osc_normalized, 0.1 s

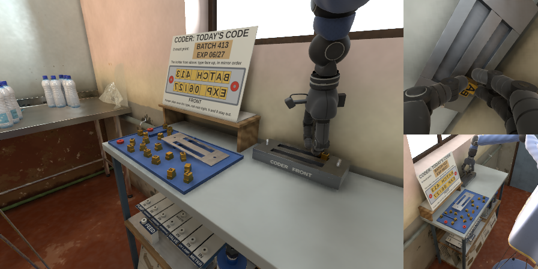R 892 -399 75, 24 3 -97, 79 58 21, 7, tips 0 -16 176, 15 10 175, -15 17 178. Base. Camera 313 -606 320, 58 73 -36, 78 -63 -2

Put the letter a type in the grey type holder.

[0.002, -0.006, -0.001, 0.000, 0.000, 0.000, 1.00, 0.000, 0.000, 0.000, 0.000, 0.000, 0.000, 0.000, 0.000, 0.000, 0.000, 0.000, 0.000]
